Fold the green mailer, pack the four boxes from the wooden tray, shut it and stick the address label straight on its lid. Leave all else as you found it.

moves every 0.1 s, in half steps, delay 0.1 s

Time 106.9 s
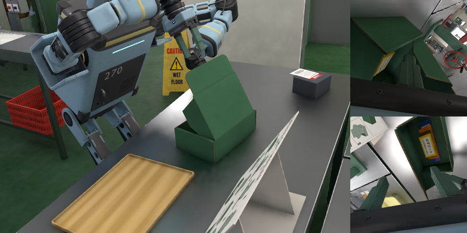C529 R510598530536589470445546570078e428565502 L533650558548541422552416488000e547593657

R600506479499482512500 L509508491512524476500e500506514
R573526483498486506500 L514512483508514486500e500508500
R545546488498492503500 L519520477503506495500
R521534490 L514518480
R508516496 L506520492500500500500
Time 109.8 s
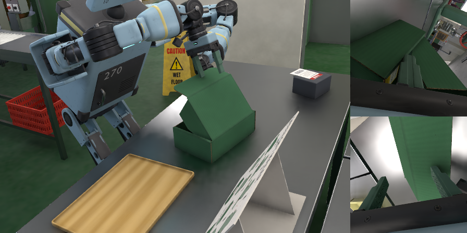C529 R521621536528593476430537561079e440576506 L537655553541539417532409473000e548599659

R503554500505500506500
R508550496507500507497
R510544492506500509500
R514538490507500507492
R515532489507500507500
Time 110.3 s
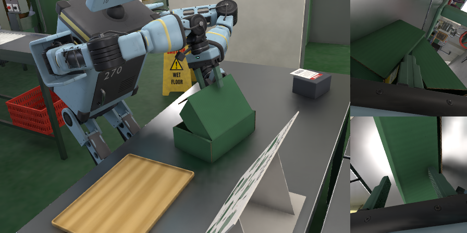C529 R521633536523595481428530562070e442584505 L537655553541538417532409474000e548599659

R515526489505500506485
R511522491
R506524495500500500490
R506524495493500493490e498502496
R507524493486500488490e492494494
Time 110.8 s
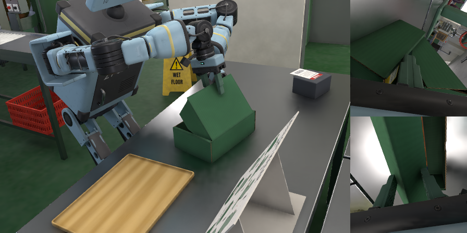C529 R523637534521596483427527564045e444587505 L537655553541539417532409474000e548599659

R510522492484498484490 L502506504
R510520492484498484490 L500492510
R509518491484500484490 L503486531
R507516493485500487491 L509482553e496500568
R505512493489500492500 L512484542e494510557
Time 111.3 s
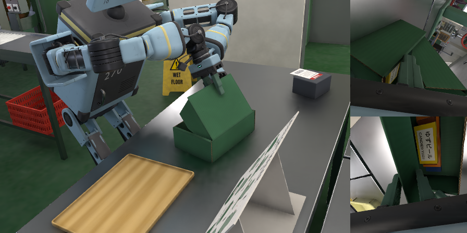C529 R525638533537588470434548558027e441585504 L537654556540541418534410472000e548597662

L504496515
hold
R502504497
R501504498500500500500 L502498504
R488514506490502490500 L507490525
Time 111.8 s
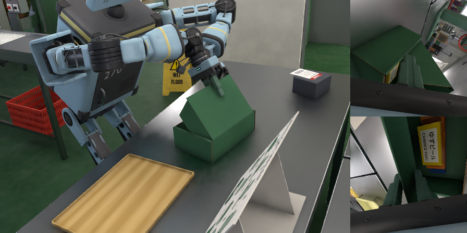C529 R526639532541585466436553555023e441584504 L538652561541541418534410472000e547598669

R474526516480502479500 L514480546500500500510
R471532517477502477500 L525470544504494498508
R478532514480500479505 L537462531507486497511
R485532511486500485500 L545460519509482497500
R485532511493500493509 L548462519511482498509
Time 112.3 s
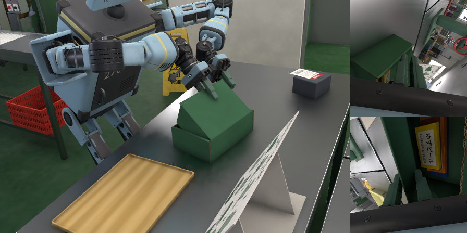C529 R521644536553571454447570547026e442586504 L543646570545542421534410472009e545595681

R484530513500500500500 L548462522509482497500e492482519
R484524513504500508504e503506502 L547462520509482497506e494494515
R484520513510500514500e502498501 L546460522509482497500e493486510
R486514512514500515517 L547458520509482497506
R481520516520500521500 L547464520509482497500
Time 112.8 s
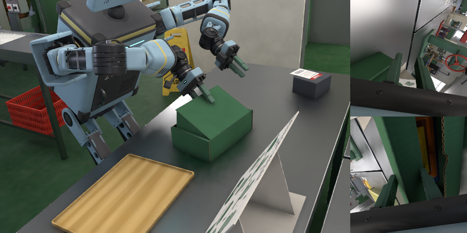C529 R517651539553571454446570547043e443588504 L556635576558547434537412469024e542589685

R480518518525500527523 L543464518509484497500e498496503
R477524523527500531500 L528476512507488497500
R474532523525500530512 L510492507
R479538520522500525500 L502500501
R484542513516500519500
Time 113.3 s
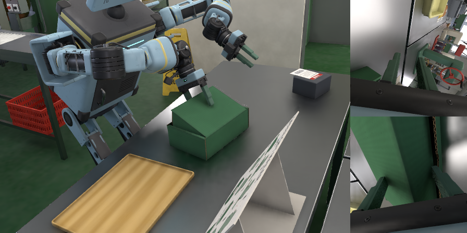C529 R511654544534589470433545559083e442591502 L564628580567550445538413468030e542587685

R490548508510500510500
R492554504505500506500
R495550504
hold
R495534504
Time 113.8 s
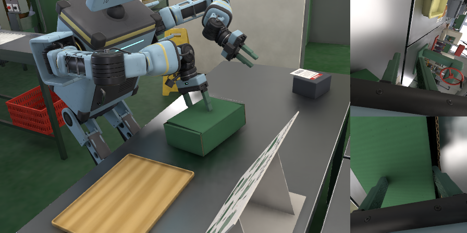C529 R510659545526594478429534562081e442594502 L564628580567550445538413468030e542587685

hold
R495528504
R496504502
R496466502500500500497e494474498
R492432490e482456495
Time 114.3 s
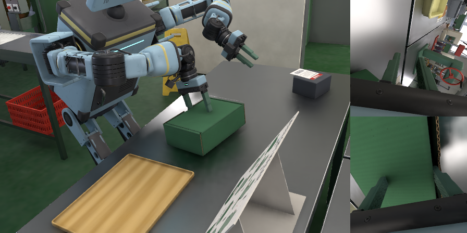C529 R509659546525594478429533562084e442595502 L564628580567550445538413468030e542587685

R484416477500500497477
R468434451502498501500
R451458424503498502475
R441474410503498502500e411490443
R436482407502498504474e407496448
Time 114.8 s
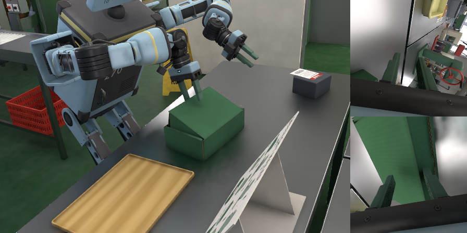C529 R503643536525595480428532562045e431586495 L565628580567550444538413468030e542587685

R436484409504498505500e409500456
R436486409504498505474
R436486409502498504500
R438486410502500504500
R456490437502500504500
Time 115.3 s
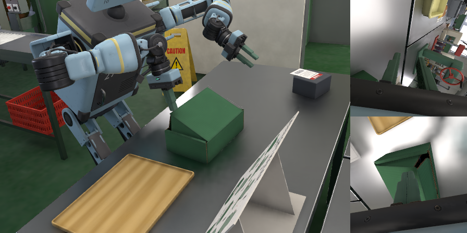C529 R486638511522596483426528561000e405587482 L565628580567550444538413468030e542587685

R479496473
hold
hold
hold
hold
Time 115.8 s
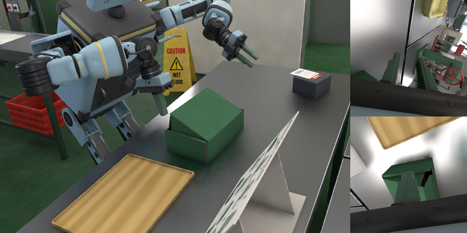C529 R480637503520597484425526561000e397588481 L565628580567550445538413468030e542587685

hold
R499500502 L500500500
hold
hold
R528500529500498500500e533486508
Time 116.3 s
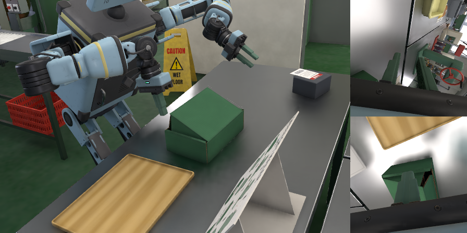C529 R480637503520597484426526562000e397588480 L565628580567550445538413468030e542587685

R556500559500494500500
R569498572500494500500
R567498569500494500500
R567500569500494500500 L498500499
R564500569500494500500e580492539
